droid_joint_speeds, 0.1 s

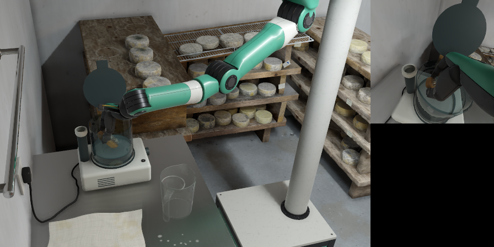R joints -24 63 37 -46 -98 113, 873 163 1086, 34 -7 -94, -1 -100 7, 19, tips 21 29 153, 23 83 155, 9 54 89. Camera 955 1423 1966, -24 -80 -56, -96 27 3

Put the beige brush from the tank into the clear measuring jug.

[0.01, 0.01, 0.60, -0.08, -0.27, -0.63, 0.96, 0.000, 0.000, 0.000, 0.000, 0.000, 0.000, 0.000, 0.000, 0.000]
